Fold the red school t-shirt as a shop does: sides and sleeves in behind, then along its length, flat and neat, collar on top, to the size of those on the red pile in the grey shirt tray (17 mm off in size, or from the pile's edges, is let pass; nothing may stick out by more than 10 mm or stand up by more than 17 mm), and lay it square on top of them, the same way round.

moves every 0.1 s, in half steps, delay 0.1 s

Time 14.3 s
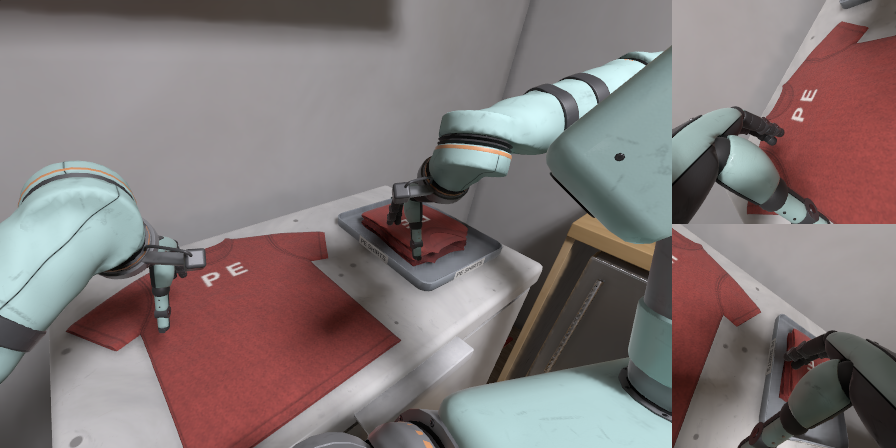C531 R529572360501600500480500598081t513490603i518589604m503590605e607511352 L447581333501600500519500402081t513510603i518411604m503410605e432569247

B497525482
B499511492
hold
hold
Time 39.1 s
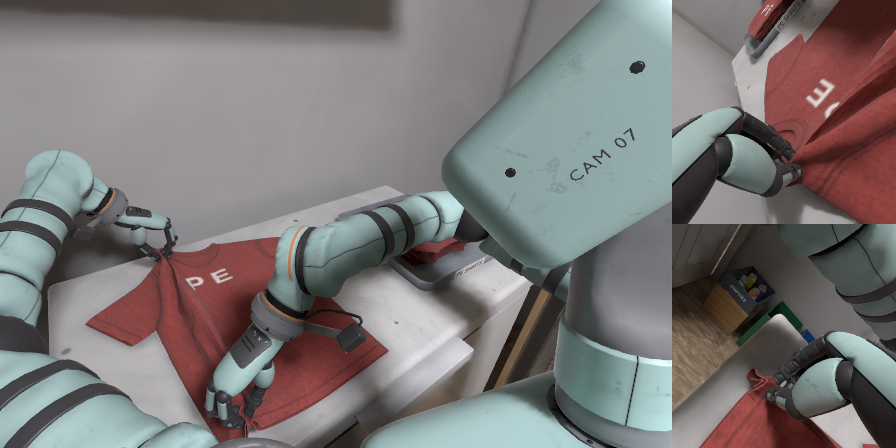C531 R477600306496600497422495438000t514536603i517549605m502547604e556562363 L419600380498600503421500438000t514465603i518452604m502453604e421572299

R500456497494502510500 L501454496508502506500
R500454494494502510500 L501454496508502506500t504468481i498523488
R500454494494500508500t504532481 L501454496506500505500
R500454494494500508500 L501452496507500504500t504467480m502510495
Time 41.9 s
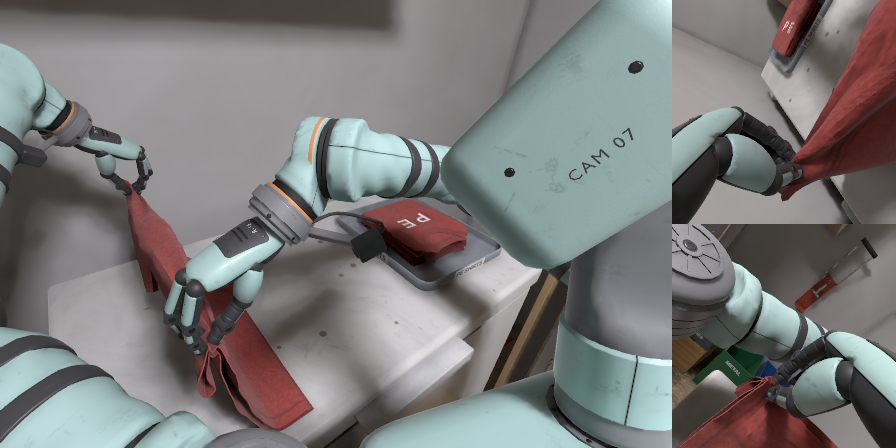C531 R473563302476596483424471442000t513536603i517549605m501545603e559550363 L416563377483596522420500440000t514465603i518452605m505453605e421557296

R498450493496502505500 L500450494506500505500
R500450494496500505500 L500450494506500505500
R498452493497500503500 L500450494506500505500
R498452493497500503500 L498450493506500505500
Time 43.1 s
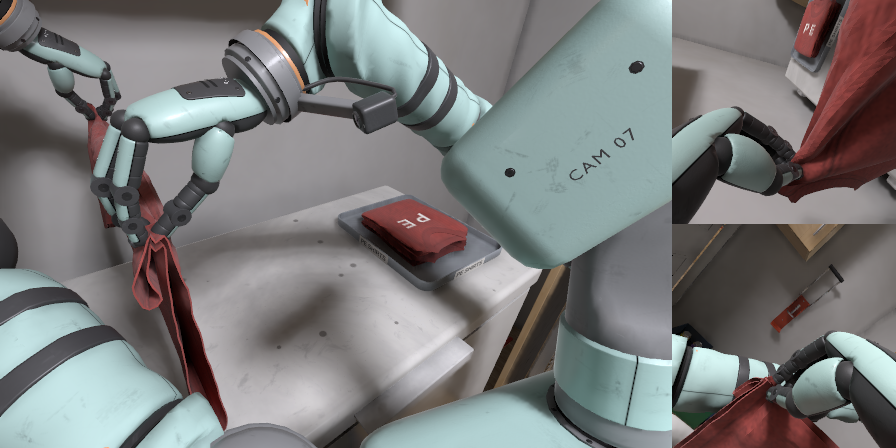C531 R470532299469592477426461445000t514536603i517549606m503546604e555536354 L413532374474590535420500440000t514465603i518452605m505453605e427541299

R499454492496500505500 L499454492506500505500
R500460494 L500460494506500505500
R500466494499500504500e503476487 L501466496505500504500
R501476496e508478491 L503474497503500503500
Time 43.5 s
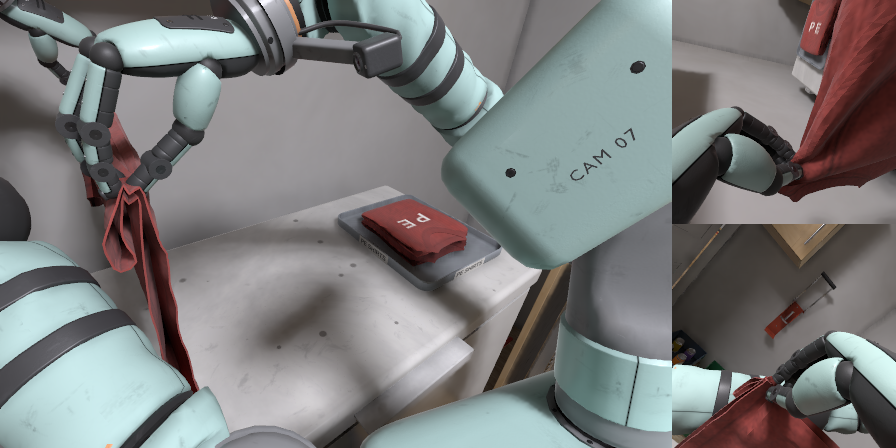C531 R469523297467591475427459445000t514536603i517549606m503546604e554531350 L412523373471588539420500440000t514465603i518452605m505453605e431535301

R503482497e505486494 L504480495503500503500
R503490497
R503494497 L503494497
hold
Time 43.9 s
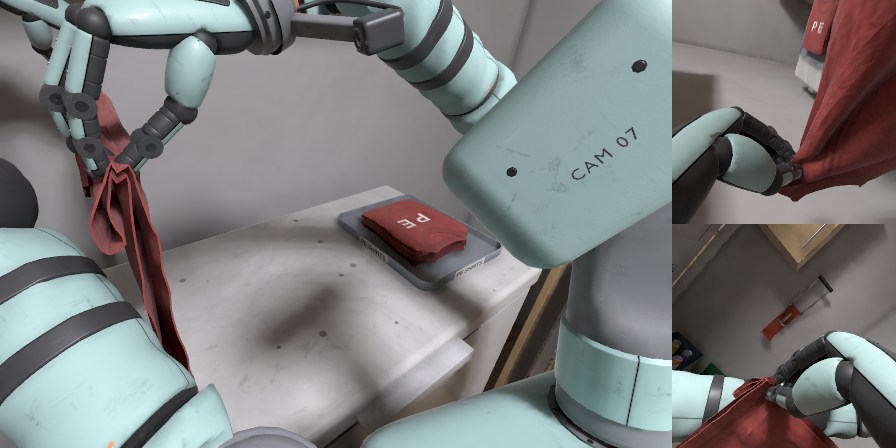C531 R468520297466591475427458446000t514536603i517549606m503546604e556527349 L412520373470587540420500441000t514465603i518452605m505453605e433532302

hold
hold
R507502501 L507502501
R509508502 L509510502
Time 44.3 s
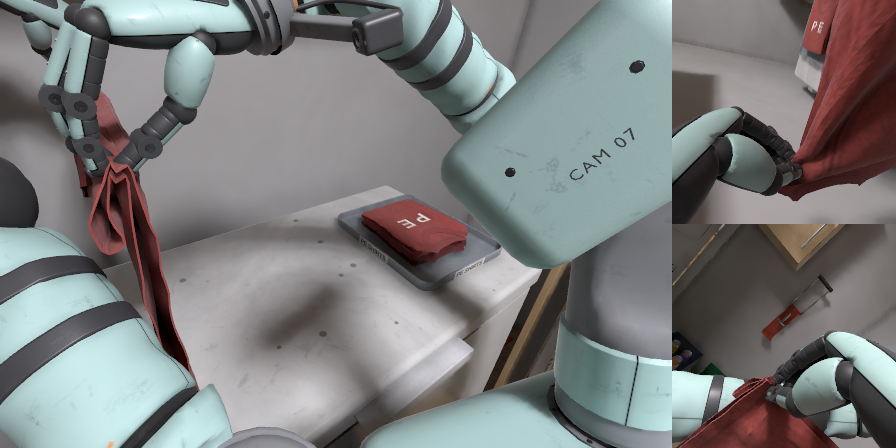C531 R469520297466591475427458446000t514536603i517549606m503546604e556527349 L412520373470587540420500441000t514465603i518452605m505453605e433532302

R512514505499502502500 L510516503
R513518506 L513520506498500499500
R518524510 L518524510
R521528513 L521528513498500499500
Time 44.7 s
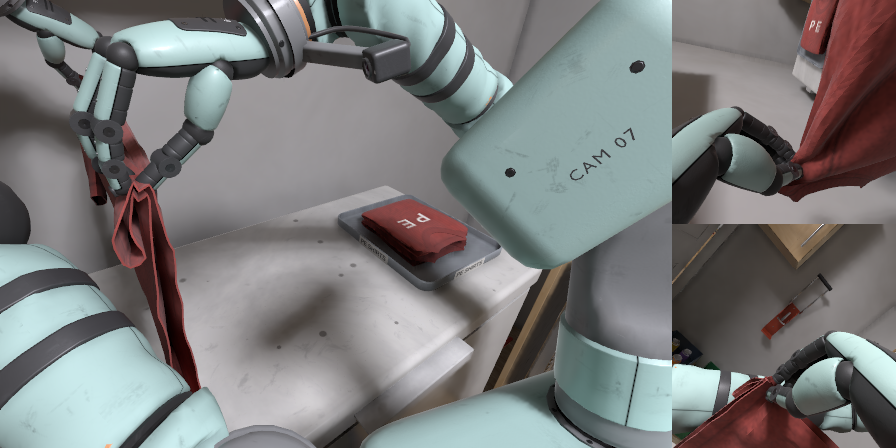C531 R470524299465590475427457447000t514536603i517549606m503546604e558529352 L414524375471587539420500440000t514465603i518452605m505453605e430535301

R525530514 L525532514498500499500
R527532515500500497500 L528534516497500497500
R530534517 L530534517e492522501
R531534519501500498500 L530532517498500499500
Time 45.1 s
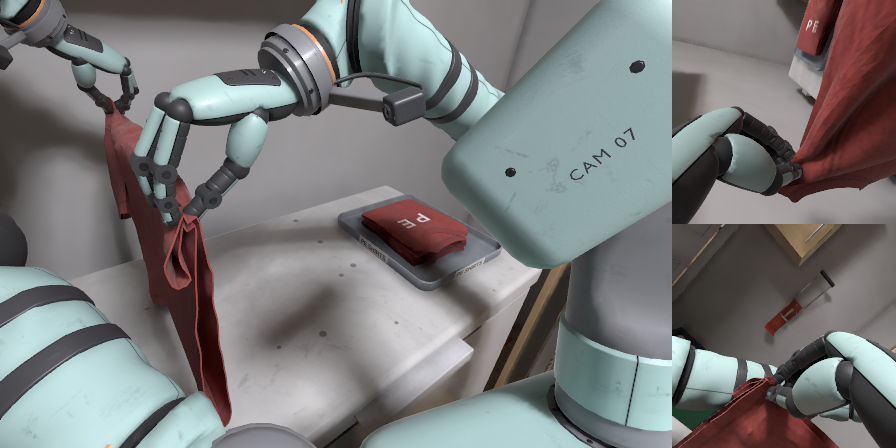C531 R476533303466591475427458447000t514536603i517549606m503546604e563535360 L420533379472588538420500440000t514465603i518452605m505453605e427543300

R533532517 L530532520498500499500
R533532517501498498500 L532532522498500496500
R531532519 L533532520
R533532520501500498500 L533530520498500499500
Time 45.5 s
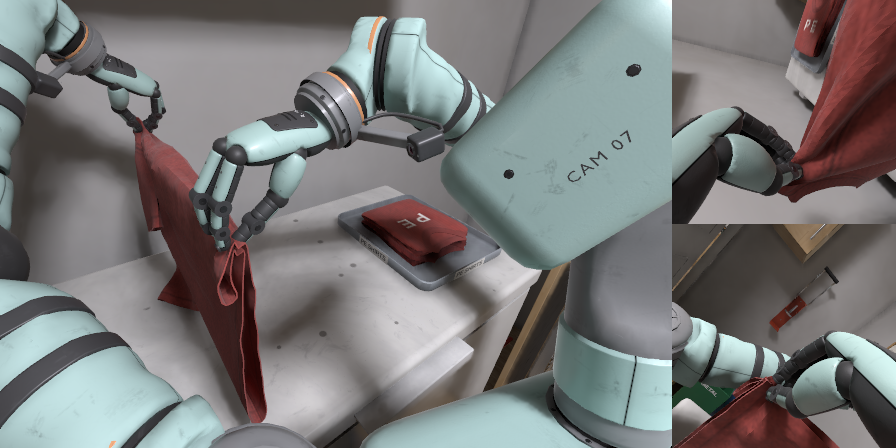C531 R482540307466591475427458446000t514536603i517549606m503546604e568540365 L425540383473589536420500440000t514465603i518452605m505453605e426546301

R534532519 L533530520498500499500
R534530519501500498500 L533530520497500497500
R536530520 L534530521
R534530521501500498500 L534528521498500499500
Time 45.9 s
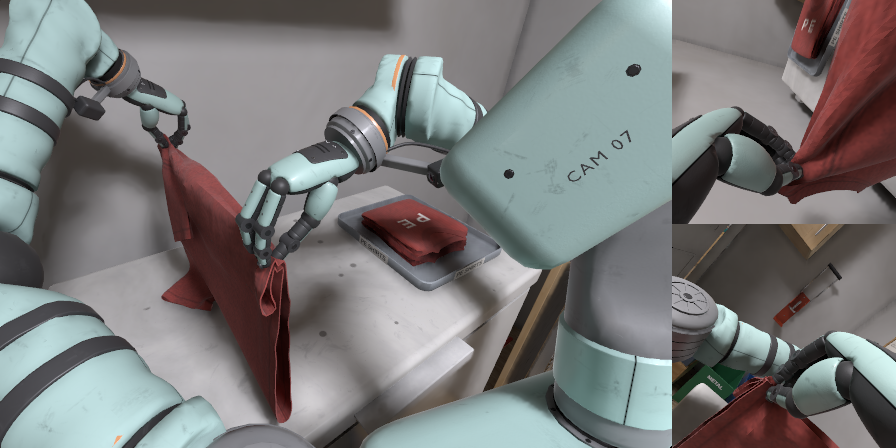C531 R488548312467591476426459446000t514536603i517549606m503546604e575545370 L432548388474590534420500440000t514465603i518452605m505453605e426550303

R534530521 L534528521498500499500
R534530519501498496500 L534530521497500497500
R534530519 L534530521
R534530519501500498500 L533528520498500499500
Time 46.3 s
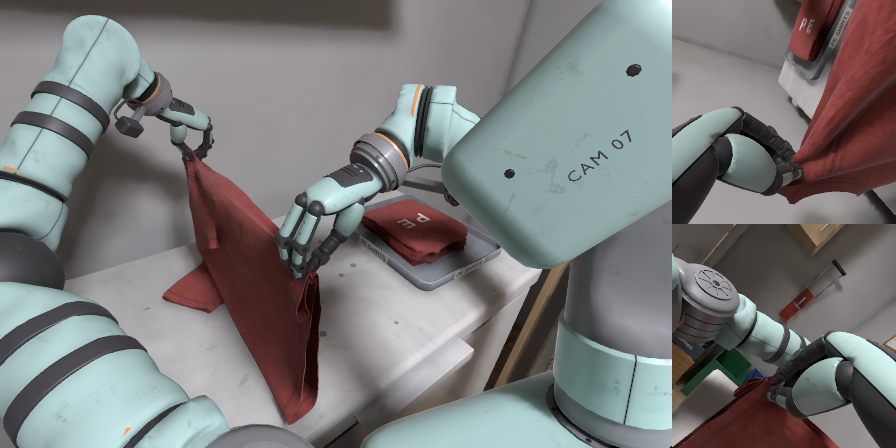C531 R495555317469592476426461445000t514536603i517549606m503546604e583552374 L439555393476591533420500440000t514465603i518452605m505453605e427554306

R534530521 L534528519498502499500
R534530521501500498500 L533528520498500499500
R533532520 L533530520498500499500
R531532519501500498500e542526507 L533530520498500499500
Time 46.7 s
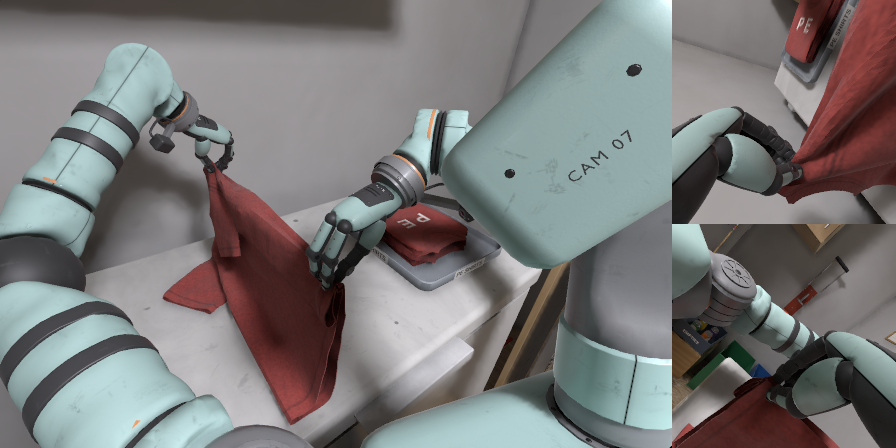C531 R502562322469592477426461445000t514536603i517549606m503546604e591558376 L446562398477592531420500440000t514465603i518452605m505453605e429557310

R533532517e539526504 L533532520498500499500
R533532517501500498500 L531532519
R531532519 L530534520
R530532517t504532480 L528532519500500500500
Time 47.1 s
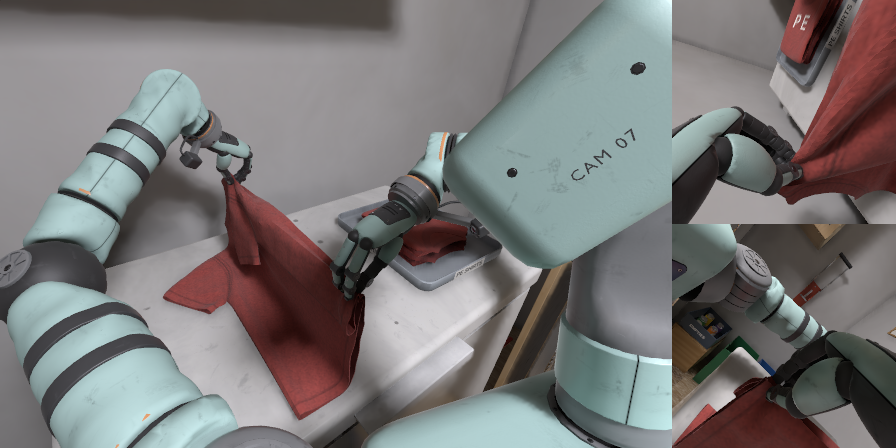C531 R510571327469592478425462445000t514536603i517549606m503546604e601566378 L453571403477593530420500440000t514465603i518452605m505453605e431562314

R530534517501500498500 L530532517
R530534517 L530532517
R530534517 L530534517500500500500
R530534517501500498500 L530534517
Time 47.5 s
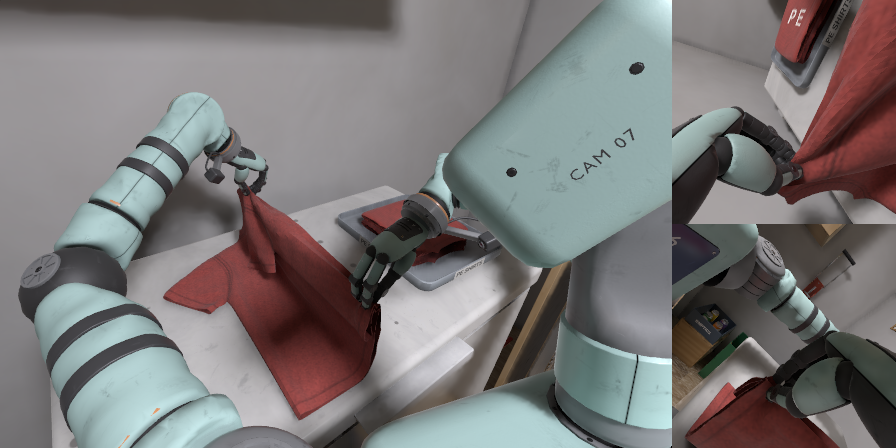C531 R516580331470593478425462445000t514537603i517549606m503546604e610573377 L460580408478593530420500440000t514465603i518452605m505453605e434566318

R528534516i499474486 L528534519
R528536516500500497500 L528534519
R530534517 L527534518500500500500
R528534519501500498500 L530532517
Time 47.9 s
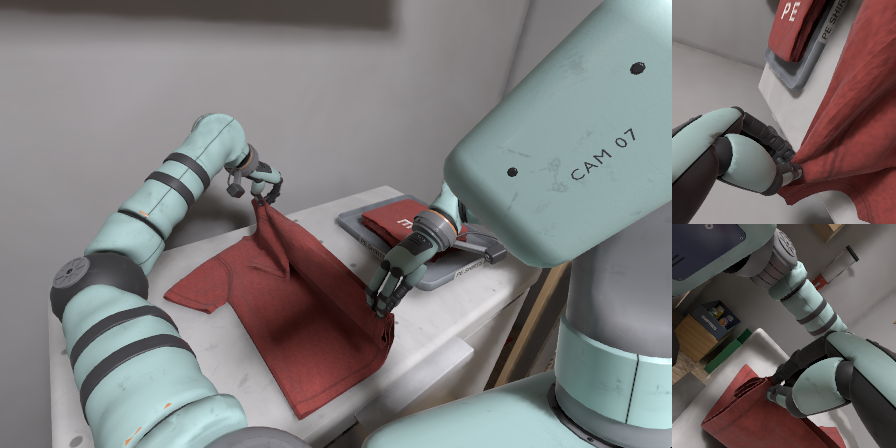C531 R521587335471593478425463445000t514537603i518549606m503546604e616578376 L465587412478593530420500440000t514465603i518452605m505453605e436569320

R530534517 L531530519
R530532517 L528530519
R530530517501498498500 L528530519
R531530519 L531530519
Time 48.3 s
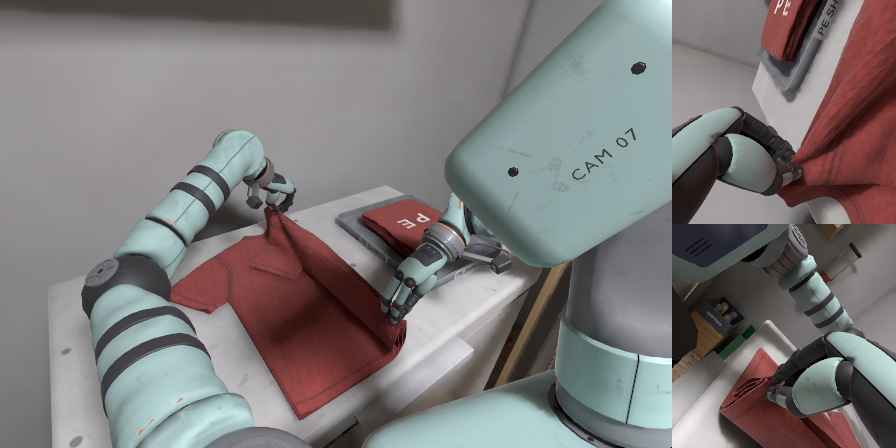C531 R528595340471593478425464445000t514537603i518549606m503546604e624583373 L471594417478593529420500440000t514465603i518452605m505453605e441573324

R531528519501500498500 L531530519
R531528519 L531528519
R533526520501500498500 L530524520501500498500
R533524520 L533522520
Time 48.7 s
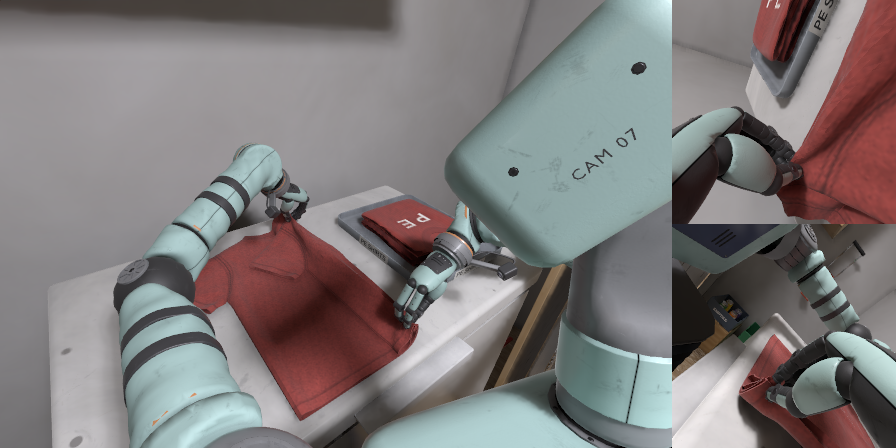C531 R535602345471593479425464445000t514536603i518549606m503546604e632587369 L478602422478593529420500440000t514465603i518452605m505453605e446576328

R530520520 L533520520
R530516517 L530516517502500501500
R527512515 L525512514
R521510513 L519508511
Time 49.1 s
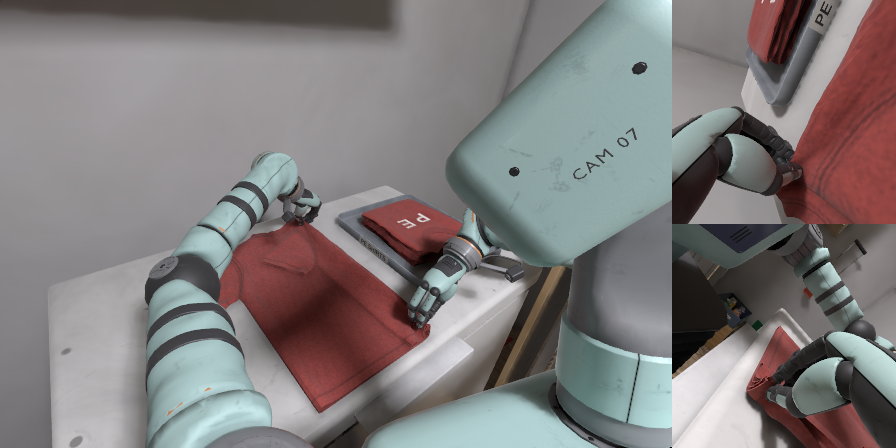C531 R542607350471594479425465444000t514536603i518549606m503546604e640589364 L485607427478593530420500440000t514465603i518452605m505453605e454578333

R515506507 L516504509502500501500
R510504506 L512502505
R506500502
hold
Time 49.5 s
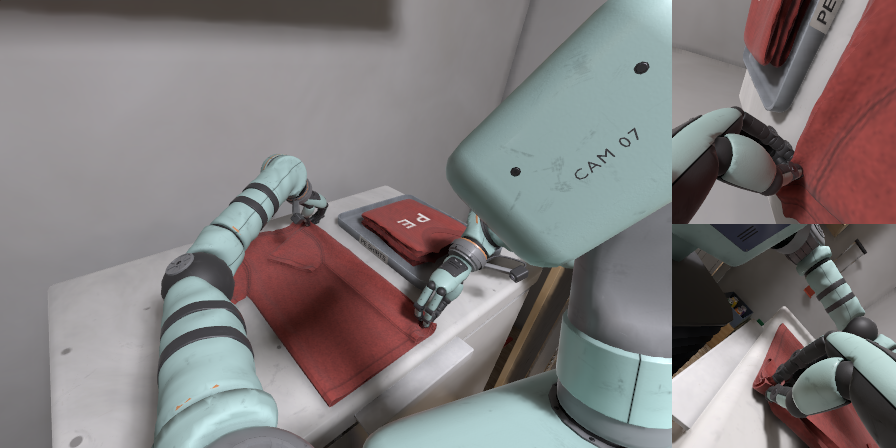C531 R545608352472594479425465444000t514536603i518549606m503546604e643590362 L488608429477593530420500440000t514465603i518452605m505453605e457578334

L498496499
hold
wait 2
R501498498t502524487i499480491m500492496 L500496497t502475487i499518492m499508496
Rt500506497i500492497m500499499 L501496498t500492497i500507498m499502499
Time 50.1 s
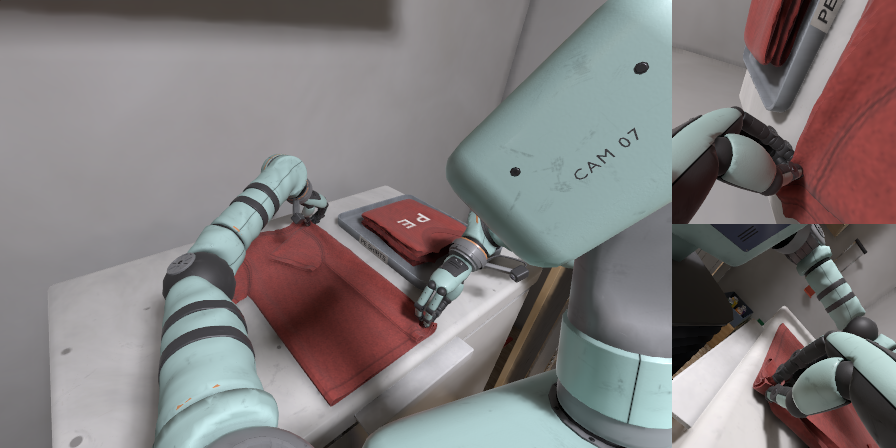C531 R545608352472594479425465444000t514536603i518549606m503546604e643590362 L488608429477593530420500440000t514465603i518452605m505453605e458578334

R503496500t499495501i500499500m500503501 Lt499504501i500499500m499498500
Rt499489501i500504500m501508501 L501496498t499509501i500494500m499494500
R501496498t499492501i500501500m501504501 L501494498t498507501i500497500m499497500
R501496498t499488500i500506499m501508500 L503494497t498511500i500492500m500493500
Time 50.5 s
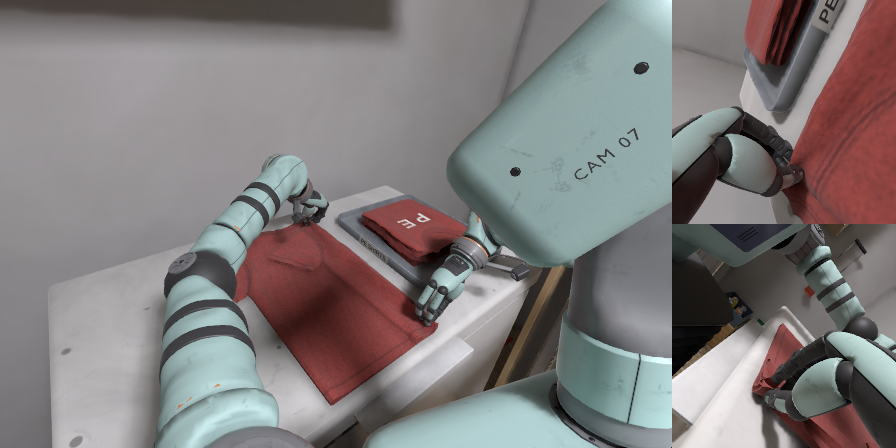C531 R545608352472594479425465444006t513531604i518550606m503549605e643589362 L488608429477593530420500440005t514469604i518451605m504451605e458578335

R501496498t500497500i500502500m500502500 Lt499503500i500498500m500498500
R501496498t500494500i500506500m500506500 L503496497t500506500i500494500m500494500
R501496498t500499500i500503500m500502500 L501496498t500502500i500498500m500497500
R501496498t500495500i500506500m500506500 L501494498t500505500i500494500m500494500
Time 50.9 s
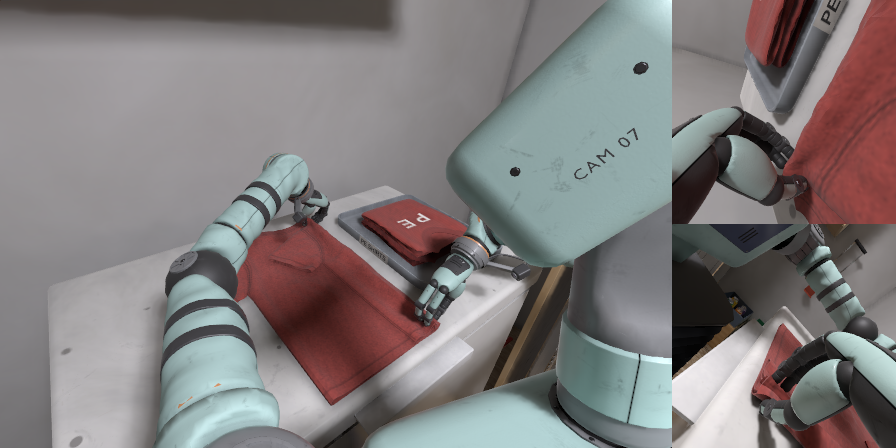C531 R546608352472594479425465444021t513522604i518555605m504556605e643589362 L489608429477593530420500440020t512477605i518444605m503444605e459578335

R501496498t500498500i500502500m500502500 Lt500502500i500498500m500498500
R503490500t500494500i500506500m500506500 L503490497t500506500i500494500m500494500
R504484501501500498500 L501484496
R505478504 L501478496
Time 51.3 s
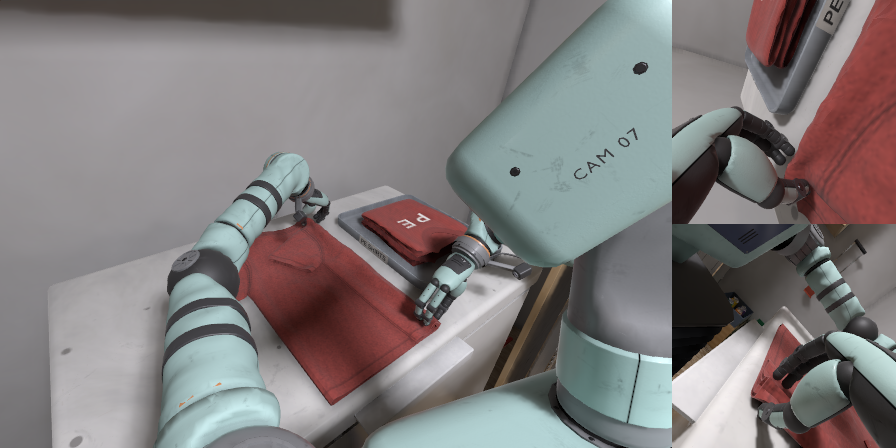C531 R546607353472594479425465444028t512519604i518559605m504560605e644588362 L489607430477593530420500440028t512481604i518440605m503440605e459577335

R505474504 L501472496
R506468502 L501468493
R504464501 L501464490
R501464498501500498500 L501464490498500499500
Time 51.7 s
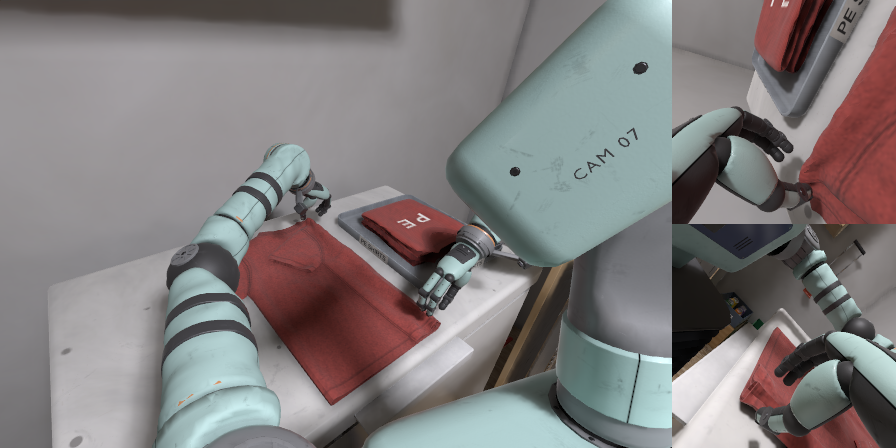C531 R548602354472594480424466444035t512516604i518563605m504563605e644585362 L490602429477593530420500440035t512484604i518437605m503437605e459575335

R498468496504500495500 L499466489497500497500
R492470494505500494500 L493470486495500496500
R486470488504500493500 L487470481494500495500
R479472485504500493500 L481470476494500495500
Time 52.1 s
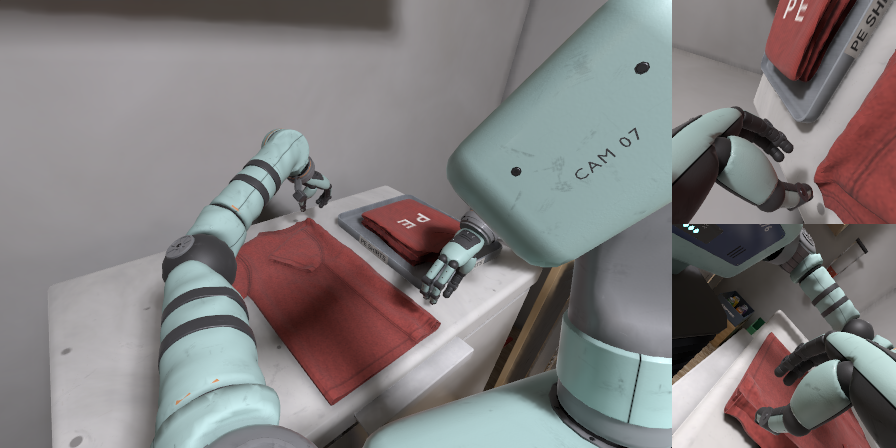C531 R547595354475595482423469443035t512516604i518563605m504563605e643580364 L489595427479594528420500440035t512484604i518437605m503437605e458571335

R474472481506500492500 L475472471494500495500
R468472476506500492500 L467474464492500494500e472486484
R462474470505500494500 L461474462492500494500
R458476467505500494500 L455474457494500495500
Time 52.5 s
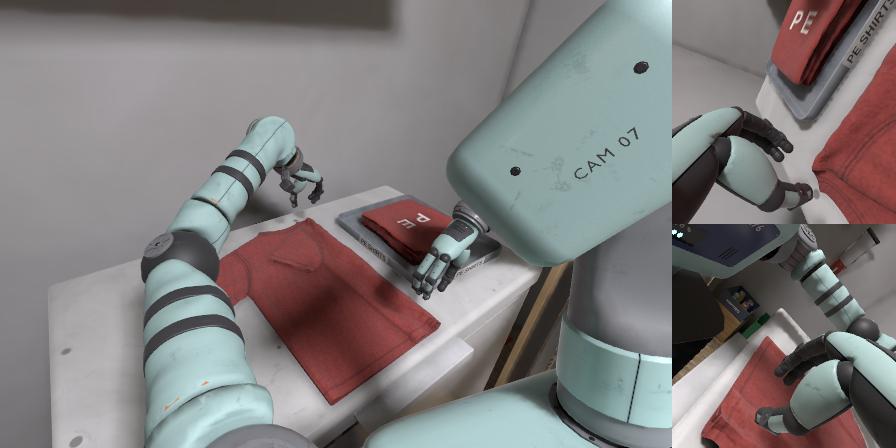C531 R542590350481597486422476442035t512516604i518563605m504563605e636574369 L484590422483596523420500440035t512484604i518437605m503437605e452569332

R452478464505500494500 L451478453494500495500
R447478460505500494500 L445478450491500495500
R443480456505500494500 L439480445491500495500
R438482452505500494500 L437482441494500495500
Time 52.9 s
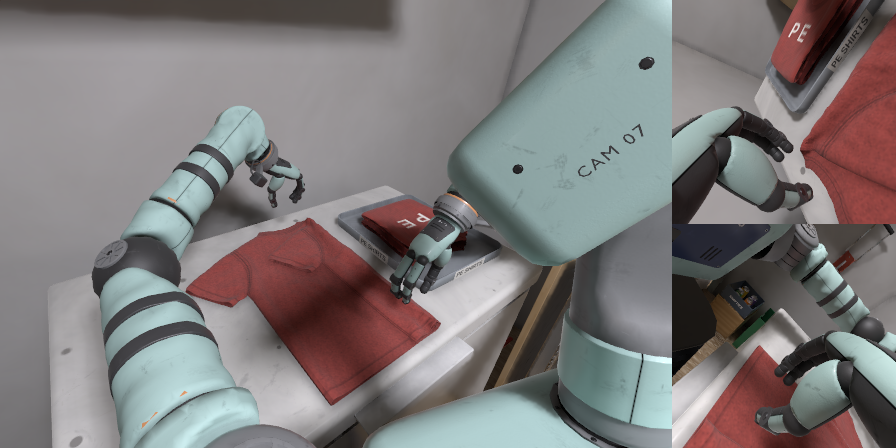C531 R532585343486599490421483441035t512516604i518563605m504563605e623568374 L474585412487597518420500440035t512484604i518437605m503437605e443567326

R435482450505500494500 L436484440494500495500
R440486454505500494500 L442486445493500496500
R449490462504500495500 L451488453493500496500
R464492472 L462492465
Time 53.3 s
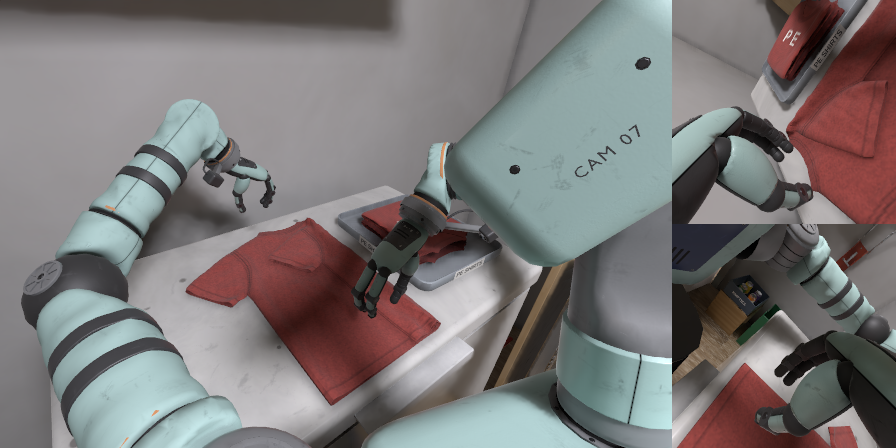C531 R518582333492599494420490441035t512516604i518563605m504563605e603560377 L460582399490598514420500440035t512484604i518437605m503437605e432567316

R476494479503500500500 L474494475496500499500
R489496488 L490494487
hold
L504496498500500500500
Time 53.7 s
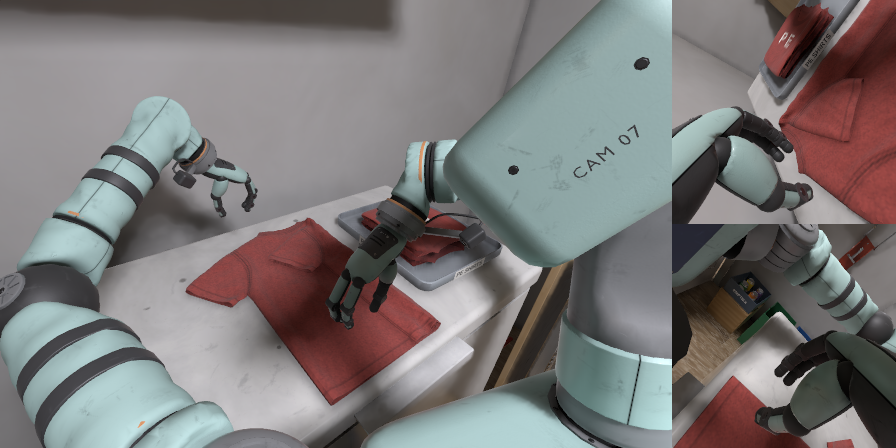C531 R511582328494600496420492440035t512516604i518563605m504563605e595557377 L453581394492599511420500440035t512484604i518437605m503437605e428566311

hold
Rt500503500i500497500m500497500 L501498496t500496500i500502500m500502500
R498498496t500505500i500495500m500495500 L498500490t501495500i500505500m500505500
R497500492i500495500m500495500 L496500483498500499500
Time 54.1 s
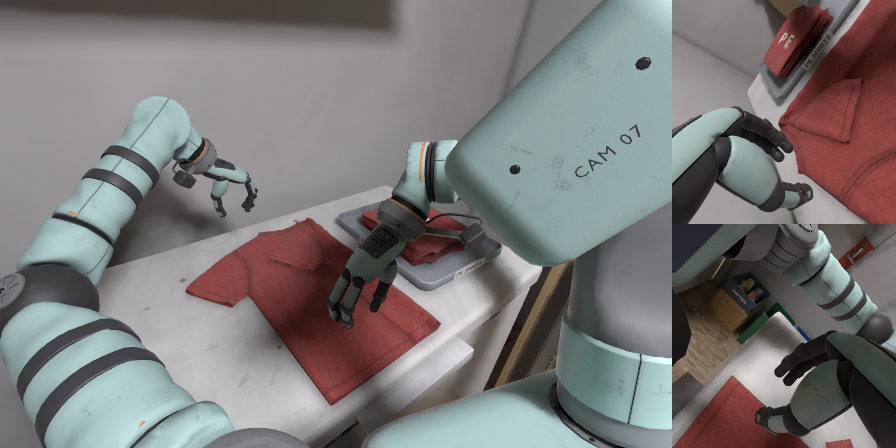C531 R512582328494600495420492440034t512516604i518563605m504563605e595557377 L454581393492599511420500440034t512484604i518437605m503437605e428567311

R495504490t500504500m500499500 L491504474t500499500i500501500m500499500
R493508489500502497500t501514497i500491498m500496499 L489508467497500497500t501492498i500504499m500502499
R490512487t500501500i500498500m500499500 L487512460495500496500t500499500i500501500m500502500
R489514485501500498500i500501500 L484514457495500496500t500495499i500504500
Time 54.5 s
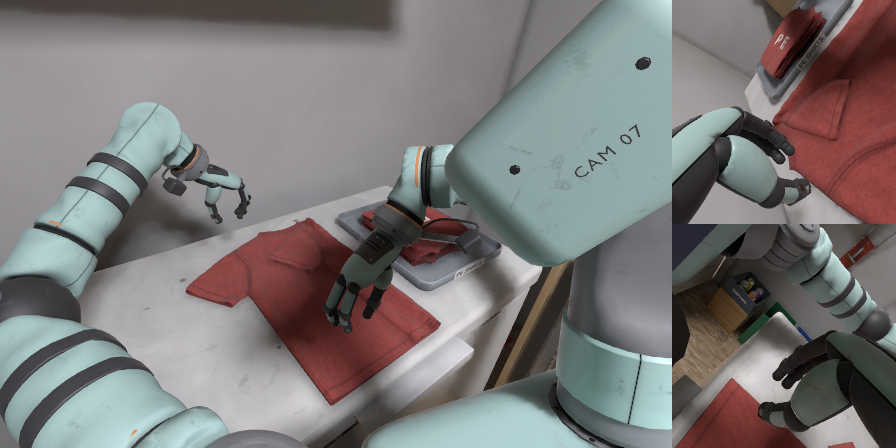C531 R510584327495600495419493441018t513526603i518554605m504558605e592558376 L451583387493599510420500440023t513477604i518442605m503440605e424568304

R490516487i500504501 L485518459495500496500t501489497i500508498m500504499
R491520489503500497500 L487520463494500498500t500502500i500499500m500500501
R492522488 L489522467494500498500t499505501
R493522489503500500500 L489522470495500496500t499508502m500499501
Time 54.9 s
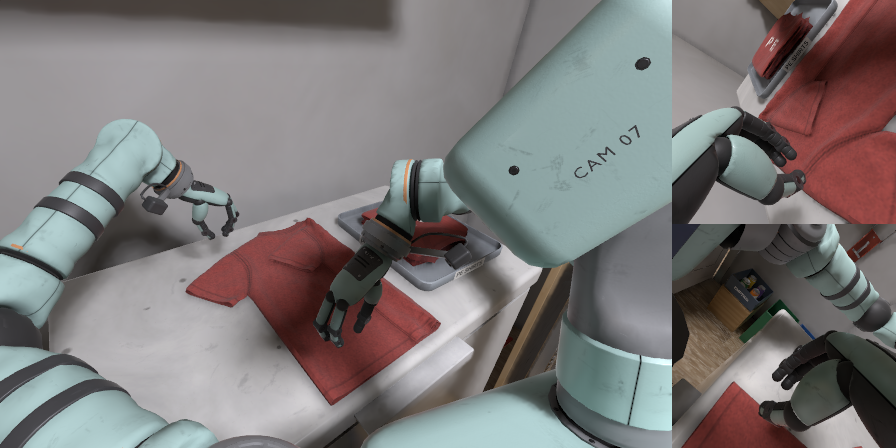C531 R507587324496600496420495441023t512522604i518557605m504558605e589559376 L448588380496600507420500440013t514471602i518447604m503444604e421570298

R495524490503500500500 L491524471495500496500i500498501
R495524490501500498500 L494526474494500498500
R497526492501500498500 L494526479494500498500
R498528493501500498500 L496526483
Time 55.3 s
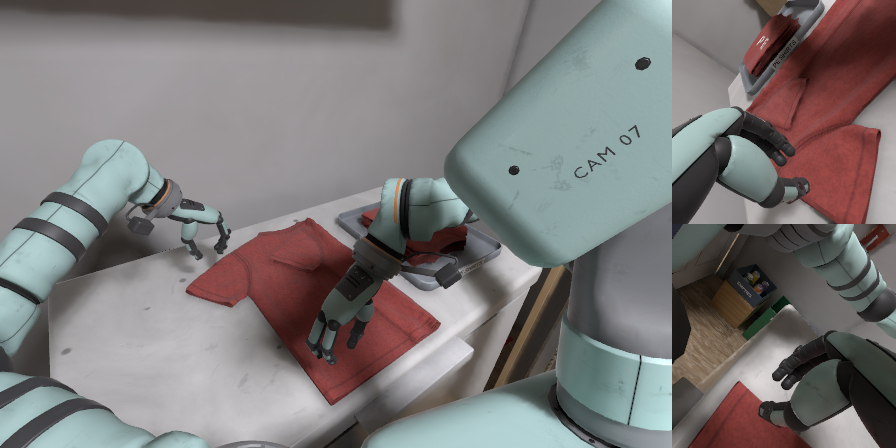C531 R505593322498600498419497441023t512522604i518557605m504558605e586561376 L445594373498600503420500440024t513479604i518442605m503442605e418572291

R500532494501500498500 L497530485498500499500
R498536496501500498500 L499532486498500499500
R498534496501500498500 L499532489
R501530496 L499528492498500499500
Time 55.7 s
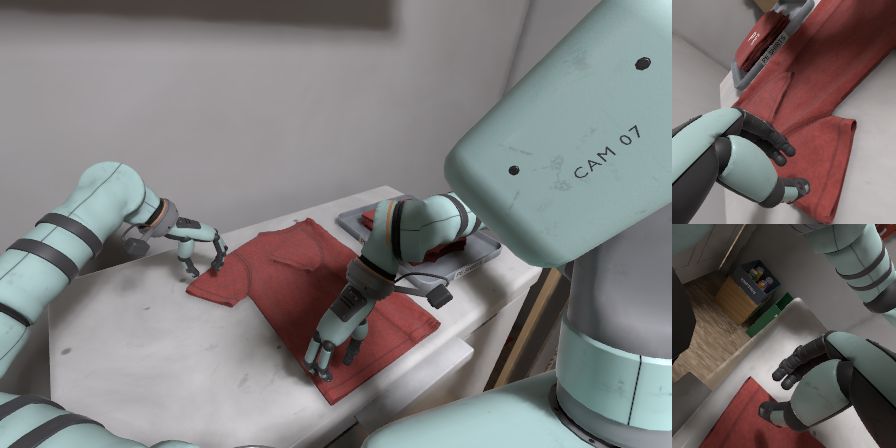C531 R504602321499600499420499441023t512522604i518557605m504558605e583567375 L444602370500600501420500440024t513479604i518442606m503442605e417576287

R501522496 L500522494
R503516497 L503514497
L503504497
hold
